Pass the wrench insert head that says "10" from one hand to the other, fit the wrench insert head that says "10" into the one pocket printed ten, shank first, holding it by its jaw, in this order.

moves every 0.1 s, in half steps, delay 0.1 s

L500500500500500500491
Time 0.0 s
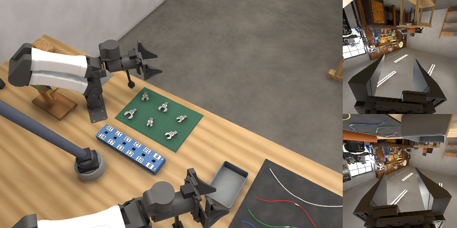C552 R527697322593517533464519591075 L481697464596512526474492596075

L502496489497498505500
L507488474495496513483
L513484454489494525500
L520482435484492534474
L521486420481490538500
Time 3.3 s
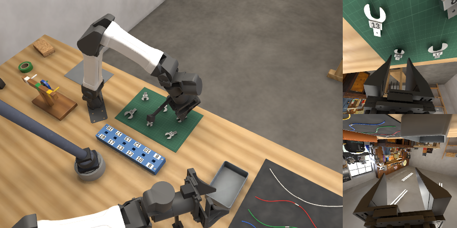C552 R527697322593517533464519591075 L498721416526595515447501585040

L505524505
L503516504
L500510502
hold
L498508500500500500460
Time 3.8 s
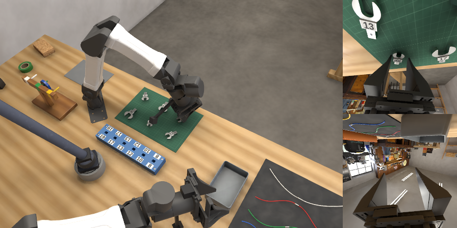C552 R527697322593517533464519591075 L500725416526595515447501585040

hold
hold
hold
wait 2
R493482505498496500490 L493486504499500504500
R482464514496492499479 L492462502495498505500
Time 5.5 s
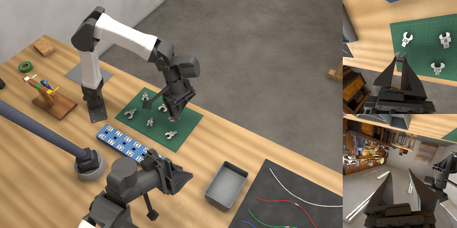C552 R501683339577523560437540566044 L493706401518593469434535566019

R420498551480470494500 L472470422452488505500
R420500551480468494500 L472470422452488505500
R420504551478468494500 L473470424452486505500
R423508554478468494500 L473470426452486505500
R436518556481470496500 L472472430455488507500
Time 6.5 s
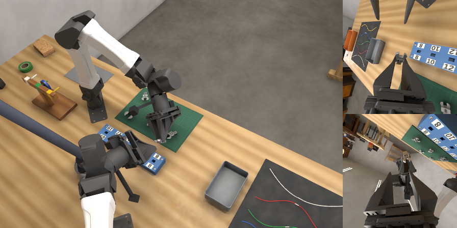C552 R475687360550537578421557524044 L483697373521562424420555524019

hold
R500504502
hold
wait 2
R500522518502510500500
R499540537502520500500
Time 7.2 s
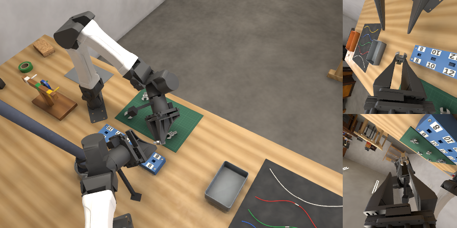C552 R475689361549537579421558522044 L483697372522560423420556521019

R509542547502520500500
R519532543500510498500
R521522535
R521516522
R515510515
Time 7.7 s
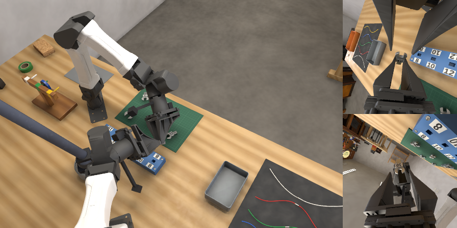C552 R478695370557536574424558530044 L483697372522560423420556521019

R510508508
hold
hold
hold
R502504500500500500491
hold
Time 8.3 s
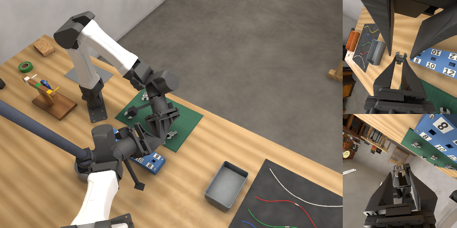C552 R480696371557536574424558530044 L482697372522560423420556521019

hold
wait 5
R500502500498500500465
hold
hold
hold
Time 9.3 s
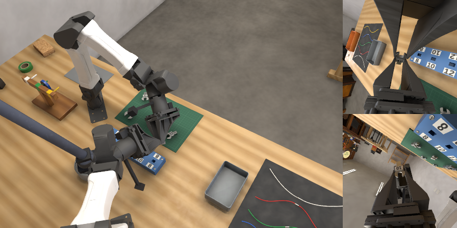C552 R479696371557536574424558530025 L483697372522560423420556521019

hold
hold
L497492496496502499521
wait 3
R497496496498500502500 L498492511500500500500
R494486489500502508500 L500486531500498500500
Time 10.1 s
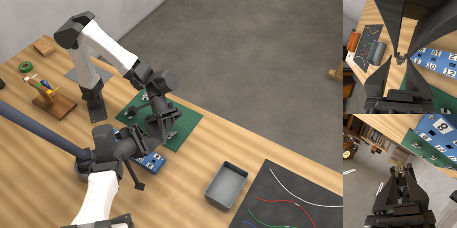C552 R479696371557536574424558530025 L483696372522559422420557521040

R489476486502506518500 L505482554506490501500
R483466487504512530500 L511480573512478500500
R476466493505514538500 L513482585518470500500
R471470498506516542500 L514486589523464502500
R468478502504516542500 L515492593523462504500
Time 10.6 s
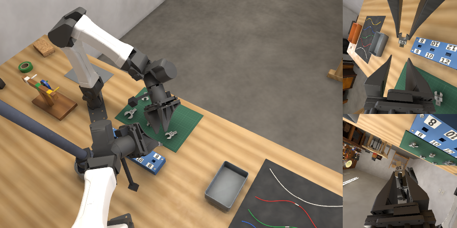C552 R477693369555545570418546534025 L484693383529564429418555516040

R469486508504516542500 L515496595525462505500
R470494512502514542500 L515498597525462505500
R472500512504516542500 L516498599525462505500
R474508513504516542500 L518494598524462505500
R474516513505516544500 L518492598524462505500
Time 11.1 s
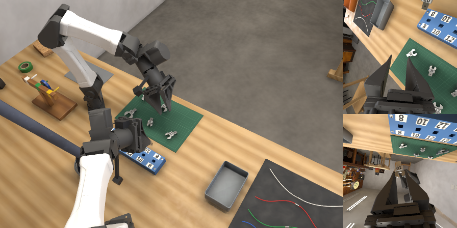C552 R471692370546560566412519544025 L488693403544576452414551503040

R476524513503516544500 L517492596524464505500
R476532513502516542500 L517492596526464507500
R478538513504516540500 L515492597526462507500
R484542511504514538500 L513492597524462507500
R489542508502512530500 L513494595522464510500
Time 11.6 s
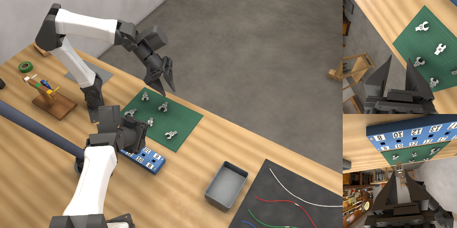C552 R465699372531572562417489555025 L492692426549585483413548486040

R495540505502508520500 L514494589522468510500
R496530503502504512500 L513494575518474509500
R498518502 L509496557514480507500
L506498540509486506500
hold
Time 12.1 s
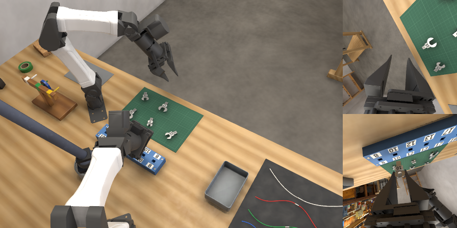C552 R463705372524575561421479558025 L494691441546589503414545476040

hold
hold
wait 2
R503516505505500495500
R504530507507500493500
R505536505
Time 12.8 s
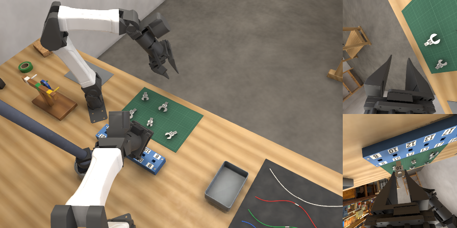C552 R463706372525575561421479558025 L495691443545589507414545475040

R501526506
R499516504
R498512502
R502512489500500498500
R505516476496500499500
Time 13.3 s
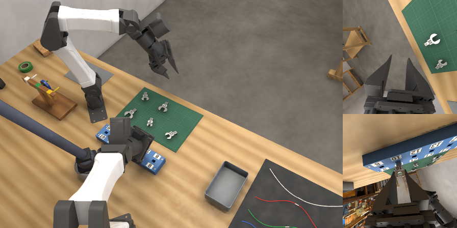C552 R464712373527573563421480558025 L495691443545589507414545475040

R503522465489500498500
R500526457485500499500
R500526457484500499500
R500526459
R498526472477498498500
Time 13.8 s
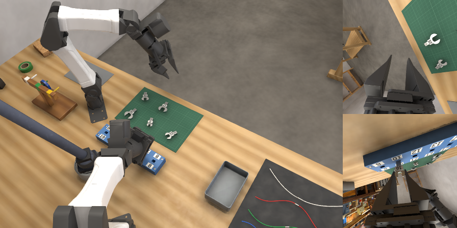C552 R464712372528571565421478558025 L495691443545589507414545475040

R498524482473500497500
R499524484
hold
hold
hold
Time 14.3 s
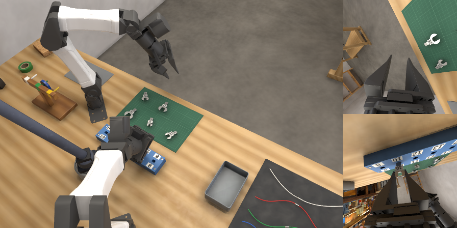C552 R464713372528575560421483559025 L495691443545589507414545475040

R501518475479500498500
R501524473471500498500
R501524475467500498500
R502526477469498498500
R498530478469498500500
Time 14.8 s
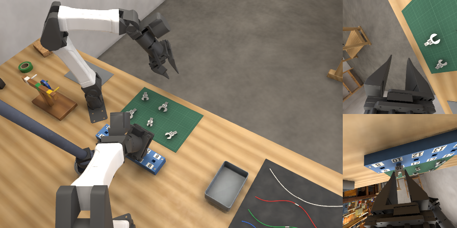C552 R464714373528580553421489560025 L495691443545589507414545475040

R498536478469500500500
R497536474471500500500
hold
R498522480486500501500
R500514490492500502500
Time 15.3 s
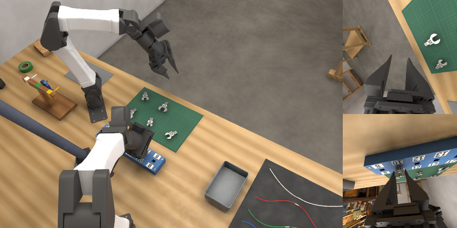C552 R464716373529584546421494561025 L495691443545589507414545475040

R498514492
hold
hold
R496512493494498501521
hold
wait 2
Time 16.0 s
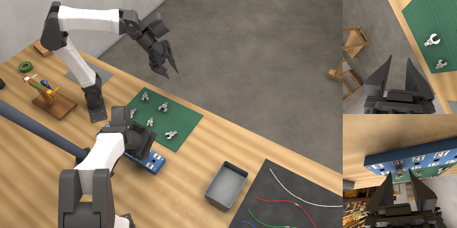C552 R464716373529584546421494560046 L495691443545589507414545475040

R498502488
R495482483
R501452475
R512416469
R522406467
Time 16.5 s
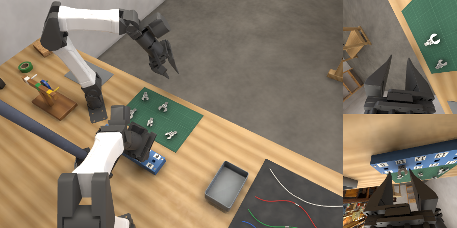C552 R464712370528586543421496561046 L495691443545589507414545475040

R530420465
R527450470
R516474480
hold
hold
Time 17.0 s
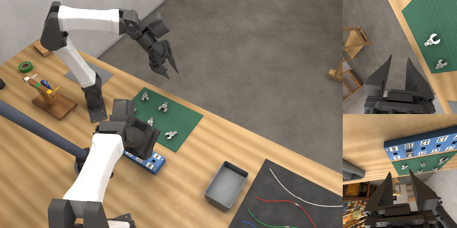C552 R469700364528585544420495560046 L495691443545589507414545475040

hold
hold
hold
hold
hold
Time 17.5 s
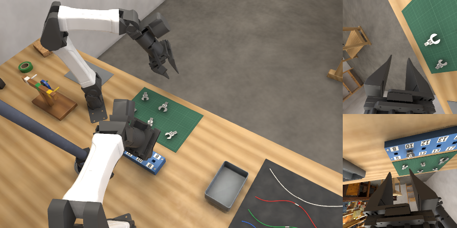C552 R469700364528586543420496560046 L495691443545589507414545475040

hold
hold
hold
hold
hold
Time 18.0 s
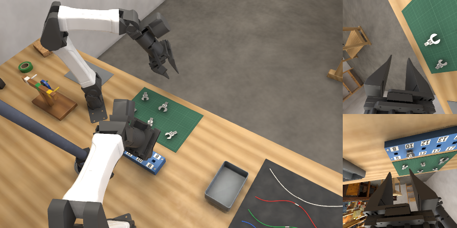C552 R469700364528586543420496560046 L495691443545589507414545475040

done
